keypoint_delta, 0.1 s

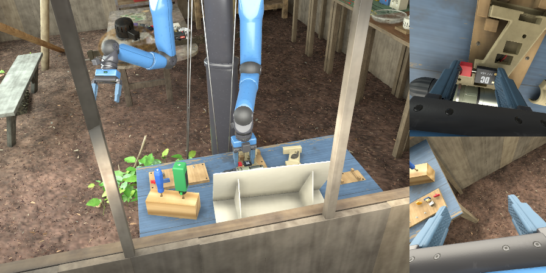R -468 727 1394, -12 72 -68, -98 0 17, 94. L 98 979 1241, 0 100 0, 98 0 18, 58. Base. Camera 1854, -4 56 83, 100 7 0

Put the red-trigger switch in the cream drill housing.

R500500500 L500500500510500502490500498 B500500500
